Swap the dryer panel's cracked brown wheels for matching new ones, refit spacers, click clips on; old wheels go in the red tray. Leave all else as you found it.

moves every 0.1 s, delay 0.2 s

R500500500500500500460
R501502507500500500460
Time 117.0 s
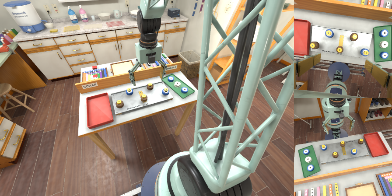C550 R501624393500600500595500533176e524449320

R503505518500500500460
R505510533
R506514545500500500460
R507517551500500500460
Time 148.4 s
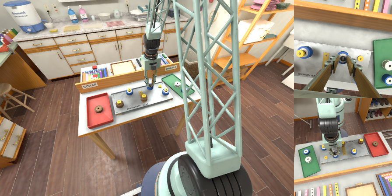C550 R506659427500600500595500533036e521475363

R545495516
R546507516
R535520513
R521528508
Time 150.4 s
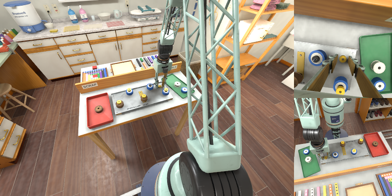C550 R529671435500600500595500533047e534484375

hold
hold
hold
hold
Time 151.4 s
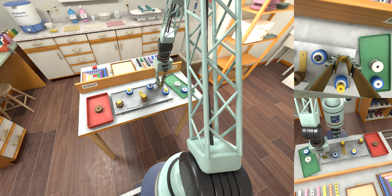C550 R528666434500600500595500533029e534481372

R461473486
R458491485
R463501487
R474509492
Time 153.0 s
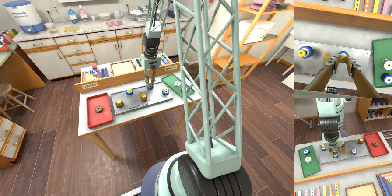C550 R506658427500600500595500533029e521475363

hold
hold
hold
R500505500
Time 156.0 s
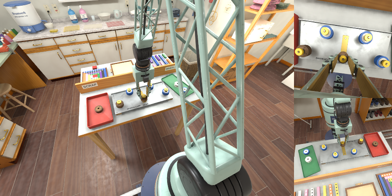C550 R493658395500600500595500533046e511466348

hold
hold
hold
hold
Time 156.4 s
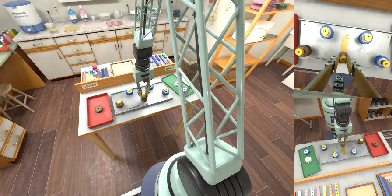C550 R493658395500600500595500533030e511466348

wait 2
R500492500
R497484499
R484479494
R468486489
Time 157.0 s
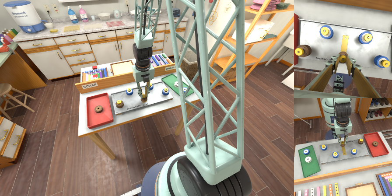C550 R494657395500600500594500533029e511466347

R457499486
R456510485
R465526488
R477536492
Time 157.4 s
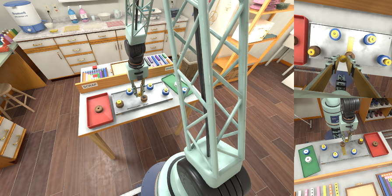C550 R485651392501600501595499532029e505463340

R488538496
R495532498
R499523499
R500516500500500501513
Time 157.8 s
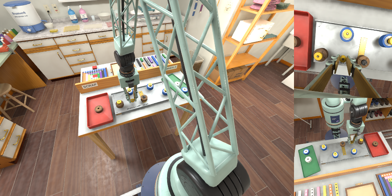C550 R471664387502600500594499533029e494471347

R500508500
hold
hold
R500501500
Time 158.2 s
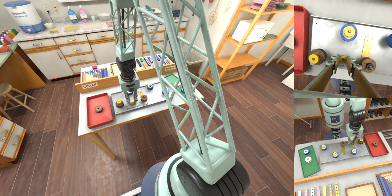C550 R471671387500600499594500533030e491476352

hold
hold
hold
R501489500500500500497
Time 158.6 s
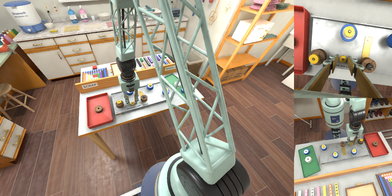C550 R471671387500600500594500533043e491475352

R502475501
R508459502
R517455506
R533463511
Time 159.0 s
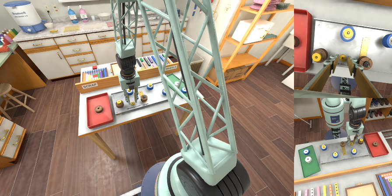C549 R472664388500600500594500533040e493472349

R545479515
R546500516
R538513513
R522522508
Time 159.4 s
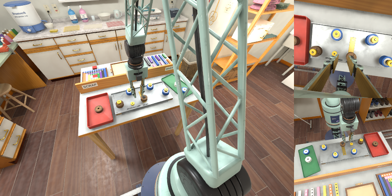C550 R486651392499600500594501533040e507463341

R509523503
R501515499
R500506499
hold
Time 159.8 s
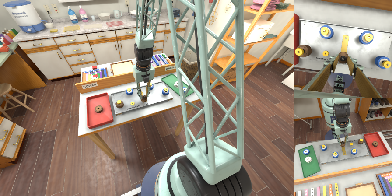C550 R494659395499600499594501533040e512467349

R500501500500500500472
hold
R501500500
hold
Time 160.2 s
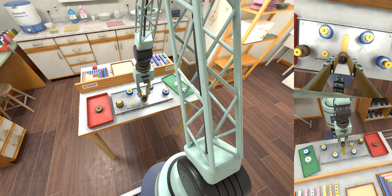C550 R493660395500600500594500533039e510467350

hold
hold
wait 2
R500487500
R502476501
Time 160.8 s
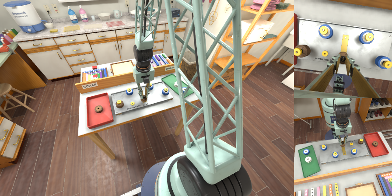C550 R494660395500600500594501533022e511467350

R517474505
R533484513
R544498516
R544510516500501499500
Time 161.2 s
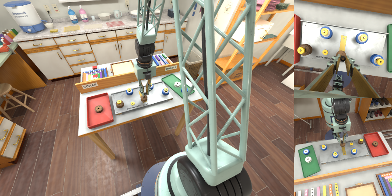C550 R498652396500600500594500533022e514463344

R534527513
R522536508
R511537504
R505531501
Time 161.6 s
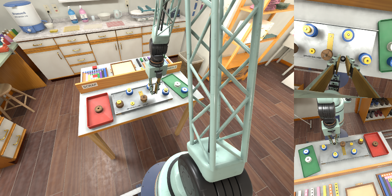C549 R514658402498600499595502532022e525466351

R502523500
R501516500501500500513
R500508500
hold
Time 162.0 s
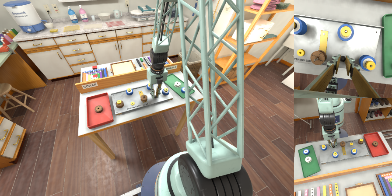C550 R516670402500600499595500532022e524474362

hold
hold
hold
hold
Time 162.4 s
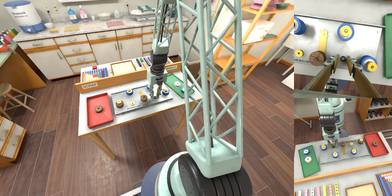C550 R516671403500600500595500532036e524475364

hold
R500489499500500500534
R498477499
R493462497
R485457495
R472462490
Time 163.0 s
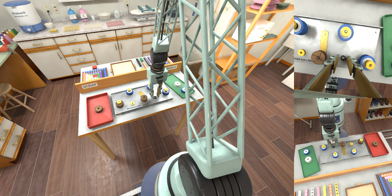C550 R516666402500600500595500532042e524472360

R460476486
R454497485
R457512485
R473526491
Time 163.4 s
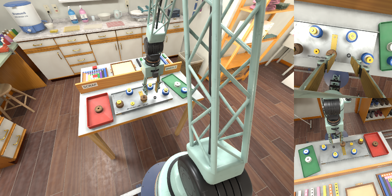C550 R505652399500600501595500532070e520463345

R489533496
R499529499
R500520500
R500509499
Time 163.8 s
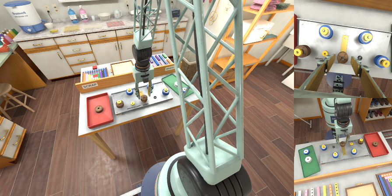C549 R494658395501600500595499532070e510468350

hold
hold
R500500500500500500472
hold
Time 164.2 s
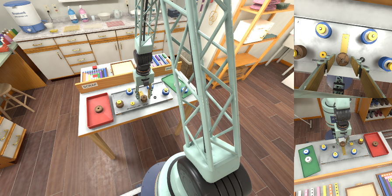C550 R494666395500600500595500532070e509471354

hold
hold
hold
R500500500
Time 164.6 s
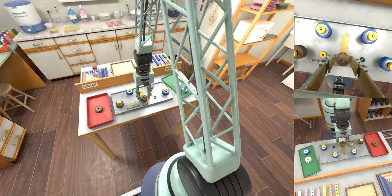C550 R494666395500600500595500532055e509471354

hold
hold
R500492500
R500482500
R500469500
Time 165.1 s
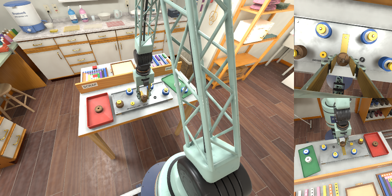C550 R494665395500600500595500532051e509471354

R497463499
R483466492
R466476484
R455488480
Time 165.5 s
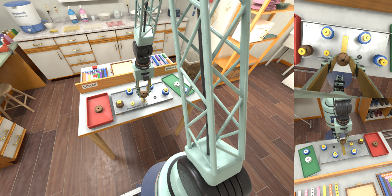C550 R493654395500600500595500532051e512464345

R452495477
R450499477
R450500477
R450500477
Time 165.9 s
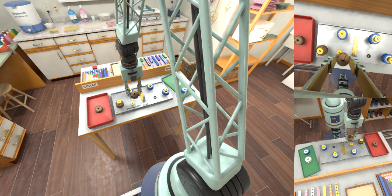C550 R475647386502600501595498532051e503460335

R451501476
R451501476
R450501477
R450501477
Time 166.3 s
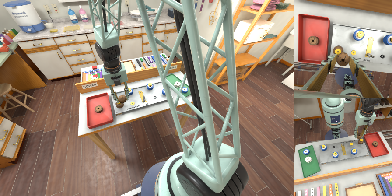C550 R456647378502600501595498532051e492461329

R451502477
R452505477
R452511477
R457523480
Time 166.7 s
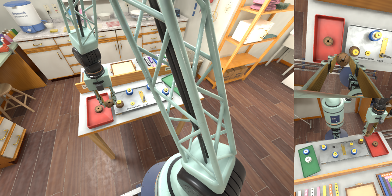C550 R434648367502600501595498532051e480463323

R464534484
R476542489
R487544494
R495538498
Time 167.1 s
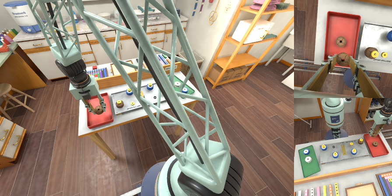C550 R417658360502600500595498532051e465471322

R499530500
R501520500
R501514500500500501514
R500507500
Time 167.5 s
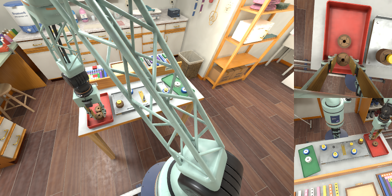C550 R415672359500600500595500532051e455480328

hold
hold
R500501500
hold
